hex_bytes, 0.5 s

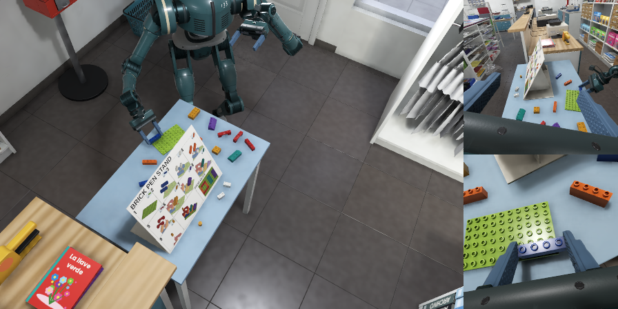R -283 1416 990, 51 70 -50, -71 0 -71, 63. L 104 1045 1212, -50 20 -84, -79 31 54, 110. Base. Camera 1447, 4 84 54, 100 -5 0

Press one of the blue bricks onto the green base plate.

8567D47FD7E9800818820800800800800800800000800800800
